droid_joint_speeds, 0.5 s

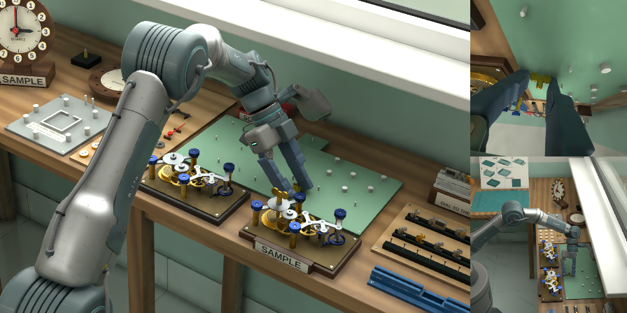R joints 5 46 78 -40 71 131, 636 -209 12, -19 -59 -78, 90 -42 10, 34. Torso joints 25. Base. Camera -617 -439 934, 79 24 -56, 32 -95 5

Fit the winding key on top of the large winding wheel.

[0.00, -0.02, -0.01, 0.01, 0.03, -0.02, 0.68, 0.000, 0.000, 0.000, 0.000]
